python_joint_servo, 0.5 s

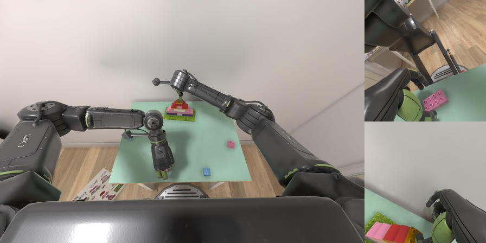R joints 64 8 -68 78 21 -84 67, 605 0 876, 11 -3 -99, 99 -11 11, 40, tips 14 10 116, 15 86 118, 6 43 74, -10 40 66, -21 39 59. L joints 73 34 -100 116 106 -76 -89, 236 85 805, 0 0 -100, 97 24 -1, 54, tips 15 -12 124, 24 -81 125, 6 -81 125, -10 -40 66, -22 -39 59. Torso joints 389. Base. Head -1 55. Camera 92 0 1347, 57 -1 -82, -2 -100 0
right.servo_j([1.119, 0.148, -1.191, 1.369, 0.359, -1.466, 1.161])
right.gripper.move(0.040)
right.move_thumb(0.014, 0.010, 0.116)
right.move_index(0.015, 0.086, 0.118)
right.move_middle(0.006, 0.043, 0.074)
right.move_ring(-0.010, 0.040, 0.066)
right.move_little(-0.021, 0.039, 0.059)
left.servo_j([1.273, 0.589, -1.748, 2.024, 1.857, -1.320, -1.559])
left.gripper.move(0.054)
left.move_thumb(0.015, -0.012, 0.124)
left.move_index(0.024, -0.081, 0.125)
left.move_middle(0.006, -0.081, 0.125)
left.move_ring(-0.010, -0.040, 0.066)
left.move_little(-0.022, -0.039, 0.059)
torso.move(0.389)
base.move(0.000, 0.000, 0.000)
head.move(-0.016, 0.960)

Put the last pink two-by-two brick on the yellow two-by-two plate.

right.servo_j([1.116, 0.146, -1.183, 1.362, 0.361, -1.463, 1.152])
right.gripper.move(0.043)
right.move_thumb(0.016, 0.007, 0.118)
right.move_ring(-0.010, 0.041, 0.066)
left.servo_j([1.274, 0.588, -1.747, 2.021, 1.860, -1.322, -1.561])
left.move_index(0.024, -0.082, 0.125)
left.move_little(-0.021, -0.039, 0.058)
head.move(-0.019, 0.958)
